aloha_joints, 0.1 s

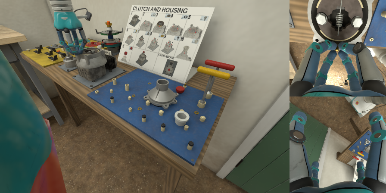R joints 121 70 -78 96 127 -109 -32, 383 -249 1301, 0 0 -100, 0 100 0, 126, tips 0 -73 123, 72 0 123, 0 72 123, -72 0 123. L joints 19 115 -53 107 -73 53 -30, 278 601 934, 0 1 -100, 85 -52 -1, 10, tips 0 11 123, 12 0 123, 0 -12 124, -11 0 124. Torso joints 483. Base. Head 47 37. Camera 135 64 1090, 54 58 -61, 73 -68 0
[0.332, 2.000, -0.924, 1.864, -1.274, 0.922, -0.523, 0.08, 0.000, 0.011, 0.123, 0.012, 0.000, 0.123, 0.000, -0.012, 0.124, -0.011, 0.000, 0.124, 2.116, 1.226, -1.353, 1.672, 2.209, -1.903, -0.564, 1.00, 0.000, -0.073, 0.123, 0.072, 0.000, 0.123, 0.000, 0.072, 0.123, -0.072, 0.000, 0.123, 0.483, 0.000, 0.000, 0.000, 0.823, 0.653]

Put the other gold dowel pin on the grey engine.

[0.332, 2.000, -0.924, 1.864, -1.274, 0.922, -0.523, 0.12, 0.000, 0.015, 0.123, 0.015, 0.000, 0.123, 0.000, -0.015, 0.124, -0.015, 0.000, 0.123, 2.116, 1.226, -1.353, 1.672, 2.209, -1.903, -0.564, 1.00, 0.000, -0.073, 0.123, 0.072, 0.000, 0.123, 0.000, 0.072, 0.123, -0.072, 0.000, 0.123, 0.483, 0.000, 0.000, 0.000, 0.822, 0.652]
